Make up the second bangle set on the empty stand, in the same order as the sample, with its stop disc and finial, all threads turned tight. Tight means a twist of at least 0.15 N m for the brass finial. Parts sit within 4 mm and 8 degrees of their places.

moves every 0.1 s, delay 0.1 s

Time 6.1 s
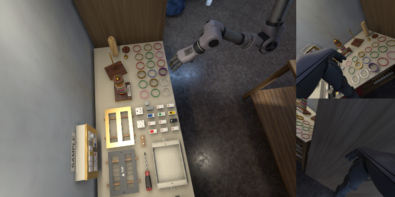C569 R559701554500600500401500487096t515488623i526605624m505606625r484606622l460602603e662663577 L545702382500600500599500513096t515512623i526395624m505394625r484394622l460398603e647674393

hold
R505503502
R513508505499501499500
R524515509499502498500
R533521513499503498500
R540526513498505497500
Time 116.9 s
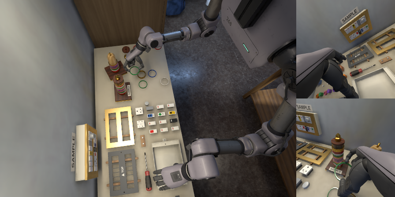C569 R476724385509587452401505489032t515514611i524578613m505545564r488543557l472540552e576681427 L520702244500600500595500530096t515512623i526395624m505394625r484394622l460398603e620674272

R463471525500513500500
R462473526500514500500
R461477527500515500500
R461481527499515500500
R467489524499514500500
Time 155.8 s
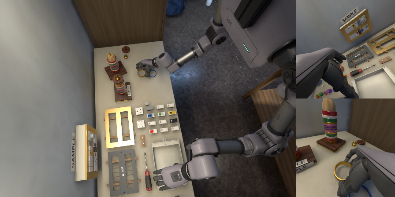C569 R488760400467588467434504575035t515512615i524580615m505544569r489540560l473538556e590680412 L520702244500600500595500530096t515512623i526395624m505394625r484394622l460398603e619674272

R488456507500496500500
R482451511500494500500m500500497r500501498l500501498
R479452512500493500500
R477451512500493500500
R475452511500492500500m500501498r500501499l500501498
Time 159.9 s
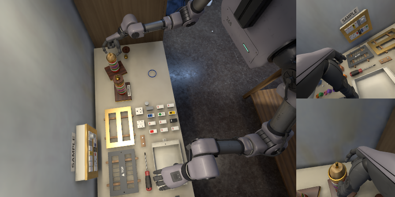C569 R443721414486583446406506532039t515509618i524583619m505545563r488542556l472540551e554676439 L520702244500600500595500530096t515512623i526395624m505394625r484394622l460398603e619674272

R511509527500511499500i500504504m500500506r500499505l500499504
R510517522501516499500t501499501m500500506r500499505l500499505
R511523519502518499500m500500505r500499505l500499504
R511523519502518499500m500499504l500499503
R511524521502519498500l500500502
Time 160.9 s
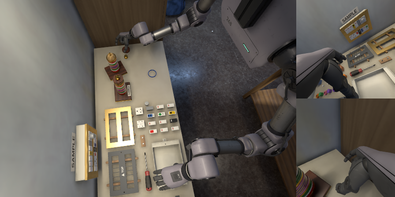C569 R453742440464586465440507579046t515505624i524588624m505543574r489540566l473538559e565677440 L521702244500600500595500530096t515512623i526395624m505394625r484394622l460398603e619674272

R512527523502518499500
R512527523502518499500
R508524517502514499500
R506523512501510499500
R503517506
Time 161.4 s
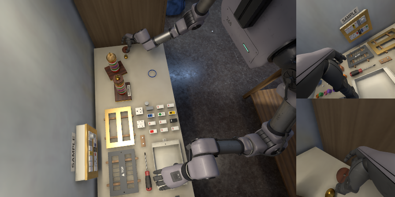C569 R458755451457588480465505594046t515505624i524588624m505543574r489540566l473538559e562678436 L520702244500600500595500530096t515512623i526395624m505394625r484394622l460398603e619674272

R501511503
R500506501
R500502500
hold
hold
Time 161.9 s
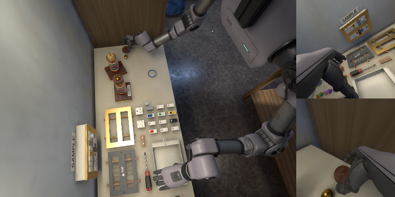C569 R458760453457588481468505595046t515505624i524588624m505543574r489540566l473538559e559679434 L520702244500600500595500530096t515512623i526395624m505394625r484394622l460398603e619674272

hold
R500507500500501500500t500502495i500497495
R500514499t500506491i500493491
R499514499t500509487i499491487
R499509499t500504493i500496493
R500505500t500504494i500496495
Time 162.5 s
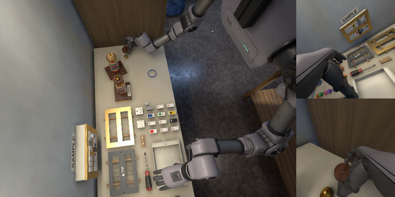C569 R458764452457588481468505595035t515512615i524580615m505543574r489540566l473538559e555679432 L520702244500600500595500530096t515512623i526395624m505394625r484394622l460398603e619674272

Rt500503500i500498499
R500499500t500505500i500496499m500500498r500500499l500500499
R500495501t500506500i499494499r500500498l500500498
R500487501i499493498m500500497r500500497
R499478499500499500500t501507499m500500497l500500498
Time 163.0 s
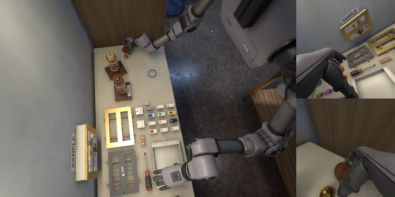C569 R458764452457588481469505595031t515514611i524578611m505543573r489540565l473538558e555679432 L520702244500600500595500530096t515512623i526395624m505394625r484394622l460398603e619674272

R497469494500496500500t501508498i499492497r500500498l500501498
R495463488500492500500m500501498
R491460482500487500500t501509498i499491497m500501498r500501498
R488458477500483500500t502510498i499490497l500500499
R487458474499482501500
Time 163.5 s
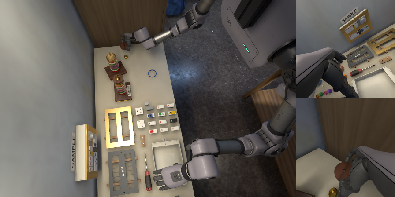C569 R457750449458588478461505592032t514514611i524578611m505544569r489540562l473539556e564678437 L520702244500600500595500530096t515512623i526395624m505394625r484394622l460398603e619674272

R487459473499482501500t502512498i499489497m500500499r500500499l500500499
R488462475499482500500
R487461475499481500500t502514497i499487496m500500498r500500498l500501499
R487463476499482501500
R488466476500482501500
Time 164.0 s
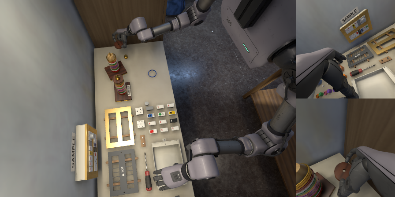C569 R450726433469588463431505572032t515514611i524578611m505544567r488541559l473539554e564676443 L520702244500600500595500530096t515512623i526395624m505394625r484394622l460398603e619674272

R489470477500482500500t503516496i499485495m500500499r500501499l500500499
R489472479499482500500
R490478481499483500500t503517496i499484495m500500498r500501499l500500498
R491484483499484500500t503518495i499483494
R493490488499488501500t503519495r500500499
